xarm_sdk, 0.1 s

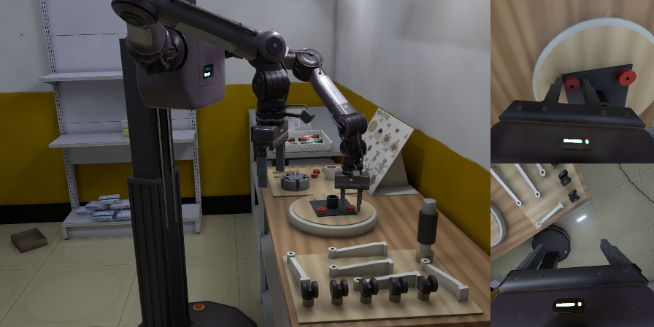R 443 -322 337, 0 0 -100, 0 -100 0, 110. L 542 178 65, 0 0 -100, -97 -22 0, 40. Base. Camera 798 -1302 693, -38 88 -30, 92 39 -3
right.set_servo_cartesian([442.6, -321.6, 336.8, -180.0, 0.1, 0.0])
right.set_gripper_position(850)
left.set_servo_cartesian([541.6, 177.5, 65.4, 179.9, 0.1, -77.0])
left.set_gripper_position(308)
base.move(0.0, 0.0, 0.0)

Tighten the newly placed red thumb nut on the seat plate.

right.set_servo_cartesian([442.4, -321.3, 336.9, -180.1, 0.1, 0.0])
left.set_servo_cartesian([542.0, 177.8, 65.6, 179.9, 0.1, -49.8])
base.move(0.0, -0.2, 0.0)
